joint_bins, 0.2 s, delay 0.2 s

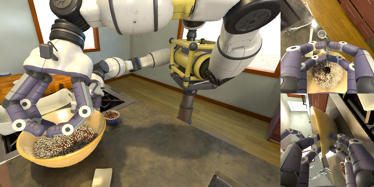R joints 79 -16 -70 51 -84 38 -30, 783 525 101, 14 92 -38, -8 -37 -93, 26, tips 29 -30 234, 29 22 234, -29 20 234, -29 -26 234. L joints -34 137 27 79 -83 82 19, 777 802 218, 15 51 -84, 98 1 18, 5, tips 29 16 210, 29 -14 211, -29 -12 211, -29 13 211. Torso joints 537. Camera 591 1095 466, -11 -90 -43, -99 11 3

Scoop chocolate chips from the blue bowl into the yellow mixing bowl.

128 128 128 128 128 128 128 15 128 128 128 128 128 128 128 128 128 128 128 128 129 126 131 148 98 131 140 0 128 128 128 128 129 127 128 129 128 128 127 127 128
